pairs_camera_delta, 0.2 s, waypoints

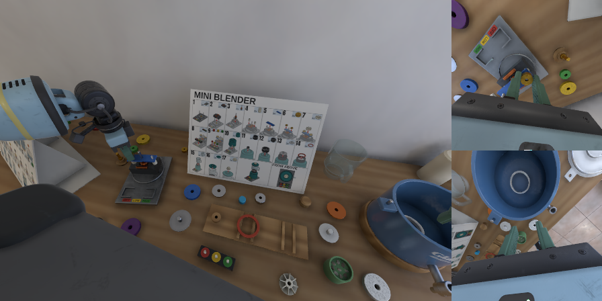R 440 143 328, 0 66 75, 61 59 -52, 38. L -323 12 588, 0 67 74, -54 -63 56, 23. Base. Head 22 48. Camera 554, 0 -67 -74

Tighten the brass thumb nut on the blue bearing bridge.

R: position x=+0 y=+0 z=+0 | L: position x=+1 y=-1 z=-1 rotation rx=+0.0 ry=+18.1 rz=+20.0 grip=-7
